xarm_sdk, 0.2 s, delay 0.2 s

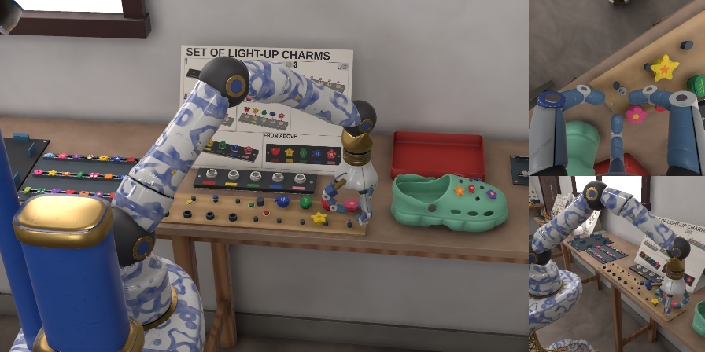R 425 -395 25, 0 2 -100, 88 47 1, 36, tips 0 -26 132, 23 13 133, -22 13 132. Base. Camera -1129 -495 1236, 80 15 -58, 16 -99 -4
arm.set_servo_cartesian([425.5, -394.8, 25.1, 179.4, -0.8, 118.0])
arm.set_gripper_position(216)
arm.move_thumb(0.0, -26.3, 132.3)
arm.move_index(22.7, 12.7, 132.5)
arm.move_middle(-22.3, 13.1, 132.4)
base.move(0.0, 0.0, 0.0)

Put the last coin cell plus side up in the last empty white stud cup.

arm.set_servo_cartesian([424.3, -394.6, 2.1, 179.3, -0.9, 118.1])
arm.set_gripper_position(217)
arm.move_thumb(0.0, -26.6, 132.3)
arm.move_index(23.0, 12.8, 132.4)
arm.move_middle(-22.5, 13.4, 132.4)
